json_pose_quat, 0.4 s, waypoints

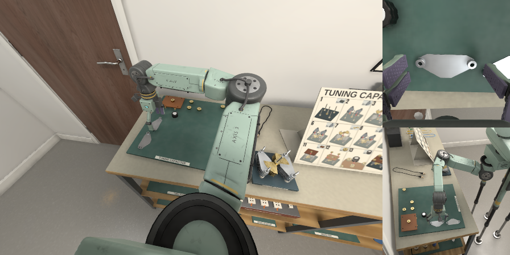R 666 257 39, 0 0 -100, -100 6 0, 108. Base. Camera 234 12 495, 67 10 -74, 15 -99 0
{"arm": {"position": [0.666, 0.257, 0.039], "rotation": [0.000, 0.686, -0.728, 0.001], "gripper": 0.108}, "base": [0.000, 0.000, 0.000]}

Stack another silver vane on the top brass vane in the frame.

{"arm": {"position": [0.667, 0.257, 0.018]}}
